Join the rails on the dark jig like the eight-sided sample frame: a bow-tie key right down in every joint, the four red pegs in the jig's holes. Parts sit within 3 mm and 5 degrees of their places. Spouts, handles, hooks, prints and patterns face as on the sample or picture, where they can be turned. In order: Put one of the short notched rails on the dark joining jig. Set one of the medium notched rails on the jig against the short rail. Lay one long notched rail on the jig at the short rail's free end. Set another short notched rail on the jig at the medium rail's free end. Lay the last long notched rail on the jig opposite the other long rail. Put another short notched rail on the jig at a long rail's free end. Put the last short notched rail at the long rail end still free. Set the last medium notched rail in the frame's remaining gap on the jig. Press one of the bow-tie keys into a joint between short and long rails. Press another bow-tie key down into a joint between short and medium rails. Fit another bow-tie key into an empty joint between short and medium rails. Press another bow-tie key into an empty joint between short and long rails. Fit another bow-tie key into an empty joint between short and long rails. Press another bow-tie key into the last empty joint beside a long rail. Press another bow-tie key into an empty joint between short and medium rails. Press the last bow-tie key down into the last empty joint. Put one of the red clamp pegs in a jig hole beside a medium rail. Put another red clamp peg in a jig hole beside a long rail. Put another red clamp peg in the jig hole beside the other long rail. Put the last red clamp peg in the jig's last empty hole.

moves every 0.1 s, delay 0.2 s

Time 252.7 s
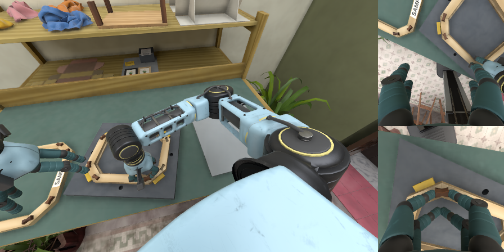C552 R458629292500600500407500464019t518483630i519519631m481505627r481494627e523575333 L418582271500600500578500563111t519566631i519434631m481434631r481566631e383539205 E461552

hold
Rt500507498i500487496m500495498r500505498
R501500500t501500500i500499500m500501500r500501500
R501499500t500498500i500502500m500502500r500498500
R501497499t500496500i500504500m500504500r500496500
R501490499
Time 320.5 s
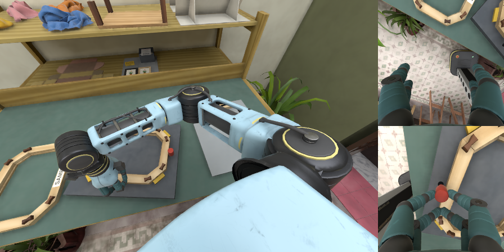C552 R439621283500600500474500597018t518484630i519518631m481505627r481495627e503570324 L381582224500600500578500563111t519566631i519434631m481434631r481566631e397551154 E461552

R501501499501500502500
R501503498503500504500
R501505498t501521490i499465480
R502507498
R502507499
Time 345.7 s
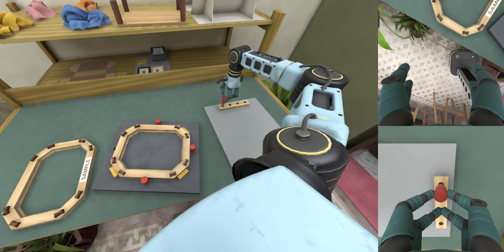C552 R550615393500600500474500597018t519483630i519517630m481506627r481496627e585555324 L381582224500600500578500563111t519566631i519434631m481434631r481566631e396551153 E461552

R446491471
R441497468
R439499467
R438500466
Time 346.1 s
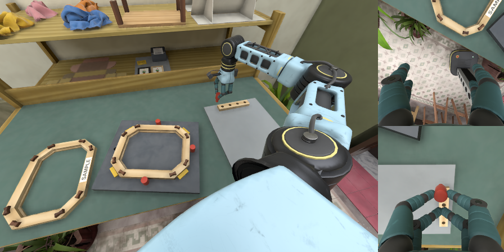C552 R534609385500600501474499597018t519483630i519517630m481506627r481496627e583555326 L381582224500600499578500563111t519566631i519434631m481434631r481566631e396551153 E461552

R439500466
R439500467
R439499467e467505517
R439499467e462505517
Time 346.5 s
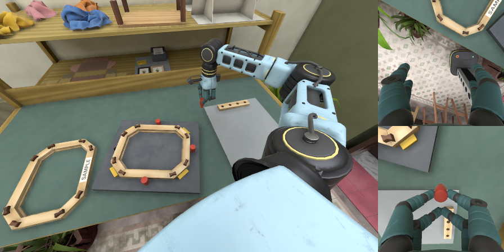C552 R513609374501600500474500597018t519483630i519517630m481506627r481496627e575557331 L381582224500600500578500563111t519566631i519434631m481434631r481566631e396551153 E461552

R439499467e459504516
R439500467
R439500467
R439500467
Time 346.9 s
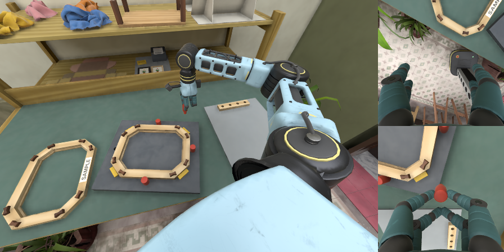C552 R492609362501600500474500597018t519483630i519517630m481506627r481496627e561558336 L381582224500600500578500563111t519566631i519434631m481434631r481566631e397551153 E461552

R439499467
R439499467
R440499467e444502499
R440500467e442500495
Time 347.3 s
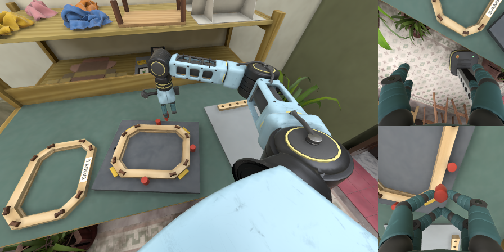C552 R471609351501600500474500597018t519483630i519517630m481506627r481496627e543561339 L381582224500600500578500563111t519566631i519434631m481434631r481566631e397551153 E461552

R440500468e442497491
R440500468
R440499468
R441499468
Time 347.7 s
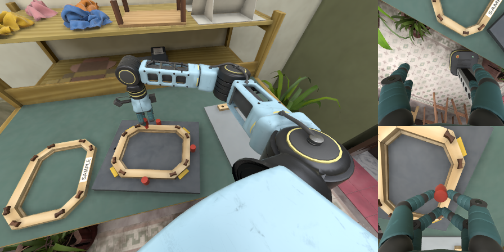C552 R450609340501600500474500597018t519483630i519517630m481506627r481496627e523560336 L381582224500600500578500563111t519566631i519434631m481434631r481566631e397551153 E461552

R443501469
R450509473
R459518478
R473527485
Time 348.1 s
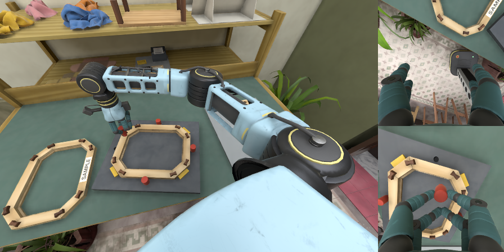C552 R429609329501600500474501597018t519483630i519517630m481506627r481496627e503559326 L381582224500600500578500563111t519566631i519434631m481434631r481566631e397551153 E461552

R485530492
R494525497
R499517500
hold
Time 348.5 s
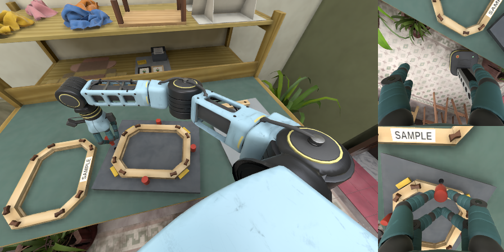C552 R419618324501600500474500597018t519483630i519517630m481506627r481496627e496563320 L381582224500600500578500563111t519566631i519434631m481434631r481566631e397550154 E461552

hold
hold
hold
hold
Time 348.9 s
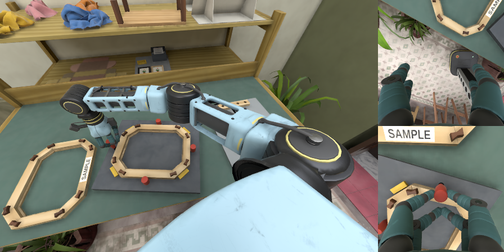C552 R419621324500600500474500597018t519483630i519517630m481506627r481496627e496564319 L381582224500600500578500563111t519566631i519434631m481434631r481566631e397551154 E461552

hold
R503499501
hold
hold
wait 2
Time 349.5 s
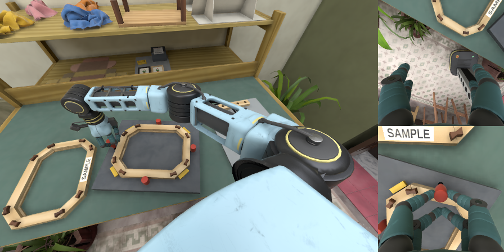C552 R419621324500600500474500597018t519483630i519517630m481506627r481496627e496564320 L381582224500600500578500563111t519566631i519434631m481434631r481566631e397551154 E461552

R502504499
R502508499501500499500
R502510500
R502508500
R502507500
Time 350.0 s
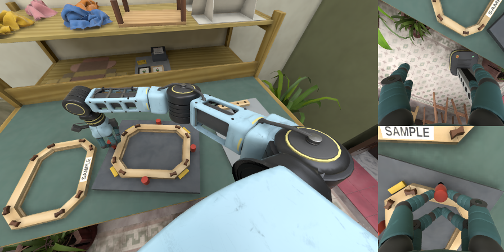C552 R419623324501600501474499597018t519483630i519517630m481506627r481496627e495565319 L381582224500600500578500563111t519566631i519434631m481434631r481566631e397551154 E461552

R502507500
R502509500
R502511500
R502513500e498502497
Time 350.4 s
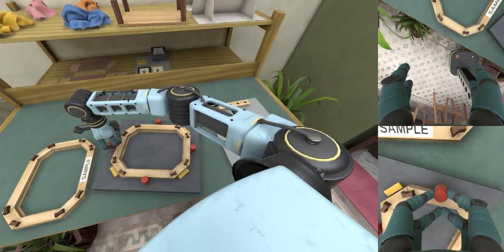C552 R419625324501600501474499597018t519483630i519517630m481506627r481496627e495566319 L381582224500600500578500563111t519566631i519434631m481434631r481566631e397551154 E461552

R502513500
R502512500
R502510500t500520491i500467481
R503510500
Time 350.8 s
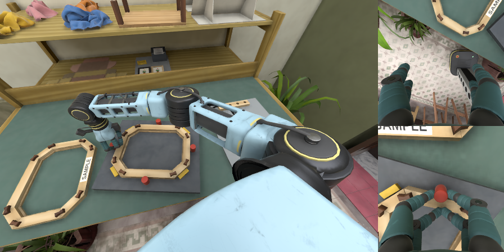C552 R419628324500600501474499597017t519483629i519517630m481506627r481496627e495567319 L381582225500600500578500563111t519566631i519434631m481434631r481566631e397551154 E461552

Rt500521491i500468483
hold
hold
R503506501t500511496i500482493m500489494r500511494
R503503501t500499500i500499500m500499500r500499500
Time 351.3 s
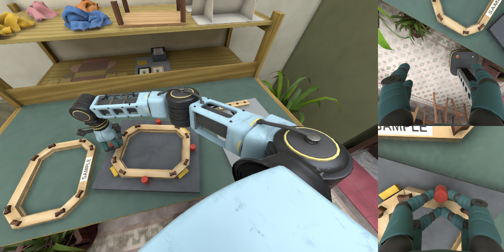C552 R418629325499600501474499597017t519483629i519517630m481506627r481496627e495567319 L381582225500600500578500563111t519566631i519434631m481434631r481566631e396551155 E461552

R502501501t500498500i500502500m500502500r500498500
R502499500t500497500i500504500m500504500r500497500
Rt500498500i500503500r500498500
R503496499i500501500m500502500
Ri500499500
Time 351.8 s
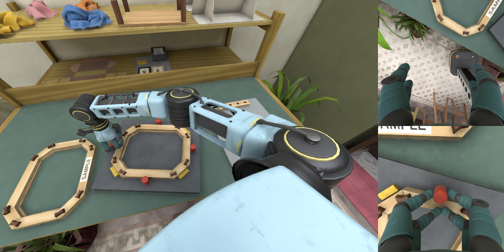C552 R419629324501600501474499597024t519480629i519520630m481509627r481493627e496567318 L381582225500600500578500563111t519566631i519434631m481434631r481566631e397550154 E461552

Ri500500501m500508502r500490502
Rt500499501i500501501m500510503r500488503
R501500500i500502501m500509503r500489503
Rt500499501m500506502r500493502
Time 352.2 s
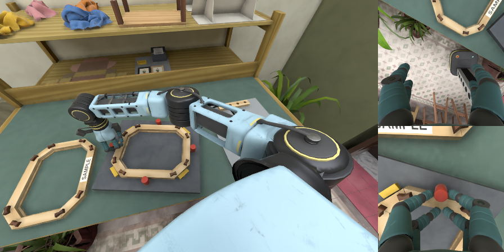C552 R419628324501600501474499597025t519479629i519521630m481514628r481488628e495567318 L381582224500600500578500563111t519566631i519434631m481434631r481566631e397551154 E461552

Rt500499501m500504501r500496501
R502496499t500488501i500513500m500514501r500485501
R502491499t500484500i500516500m500517500r500483500
R502479500t500487500m500514500
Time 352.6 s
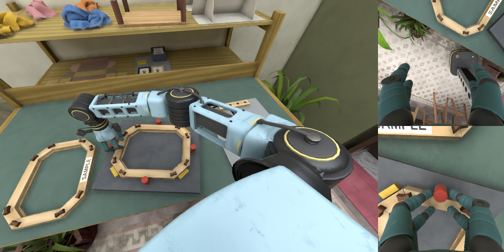C552 R419628324501600501474499597029t519477631i519523631m481522631r481479631e495567318 L381582224500600500578500563111t519566631i519434631m481434631r481566631e397551154 E461552

R503463500r500492500
R507450499
R513441499
R519439499e514474515
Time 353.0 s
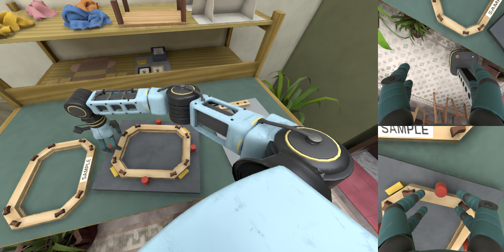C552 R420620324501600501474499597059t519462631i519537631m481537631r481463631e497562320 L381582224500600500578500563111t519566631i519434631m481434631r481566631e397551153 E461552

R525439498e519472517
R529444498e520477516
R530451498e520483514
R526462498e515486510
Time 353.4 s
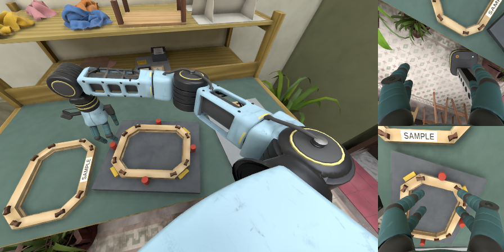C552 R426600324500600501474499597059t519462631i519538631m481537631r481462631e503554327 L381582224500600500578500563111t519566631i519434631m481434631r481566631e397551153 E461552

R520474499e511486507
R513485499e507490504
hold
R503497499
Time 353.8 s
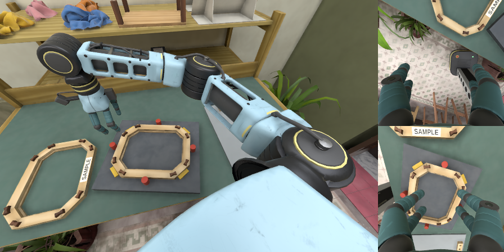C552 R433587323501600501474499597060t519462631i519538631m481537631r481462631e508549330 L381582224500600500578500563111t519566631i519434631m481434631r481566631e397551153 E461552

hold
hold
hold
hold
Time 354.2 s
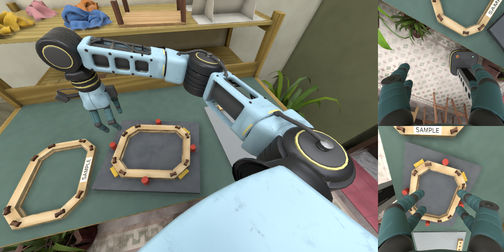C552 R434586323501600501474499597060t519462631i519538631m481537631r481462631e508549330 L381582224500600500578500563111t519566631i519434631m481434631r481566631e397551153 E461552

hold
hold
hold
hold
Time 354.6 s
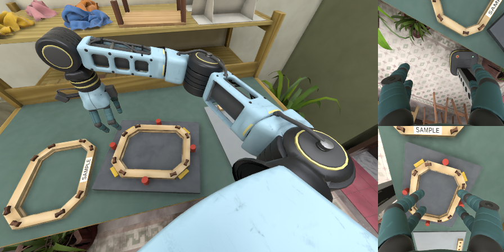C552 R434586323501600501474499597060t519462631i519538631m481537631r481462631e508549330 L381582224500600500578500563111t519566631i519434631m481434631r481566631e397551153 E461552

hold
hold
hold
hold
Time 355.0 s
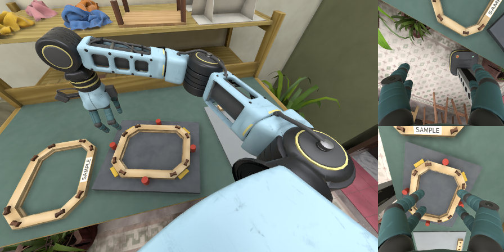C552 R434586323501600501474499597060t519462631i519538631m481537631r481462631e508549330 L381582224500600500578500563111t519566631i519434631m481434631r481566631e397551153 E461552

done
